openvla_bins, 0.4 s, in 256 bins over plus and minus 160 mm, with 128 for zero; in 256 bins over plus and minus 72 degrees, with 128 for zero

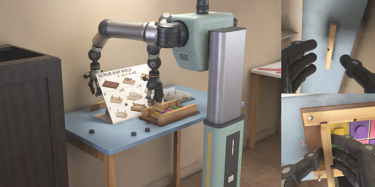R 75 47 2262, 1 92 39, 75 -26 61, 6, tips 0 -13 144, 23 10 146, 0 11 146, -23 11 146. L -269 -7 2437, 2 96 28, -73 -18 66, 36, tips 0 28 145, 23 -26 147, 0 -26 147, -23 -26 147. Base. Camera 1638, -1 -96 -28

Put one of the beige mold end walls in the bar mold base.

127 135 130 128 129 127 0 128 128 128 128 128 128 128 128 128 128 128 128 128 128 128 128 128 128 73 128 128 128 128 128 128 128 128 128 128 128 128 128 128 128
